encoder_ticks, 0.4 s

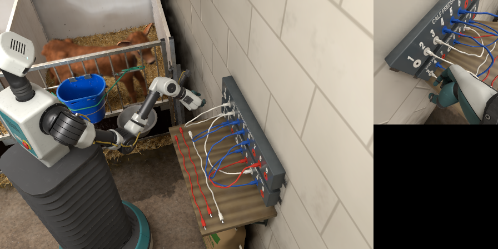R joints 32 0 90 -24 -85 119, 623 -307 201, 79 16 -58, -13 -90 -42, 11, tips 15 28 124, 15 65 126, 7 44 74, -10 40 66, -21 39 60. Torso joints 427. Base. Camera -338 -1050 1350, 50 45 -74, 62 -79 -5
2414,2047,3073,1771,1084,3403,11,15,28,124,15,65,126,7,44,74,-10,40,66,-21,39,60,427,0,0,2048

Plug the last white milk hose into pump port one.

2277,2085,3327,1876,1056,3191,11,15,28,124,15,65,126,7,44,75,-10,40,66,-21,39,59,427,0,0,2048
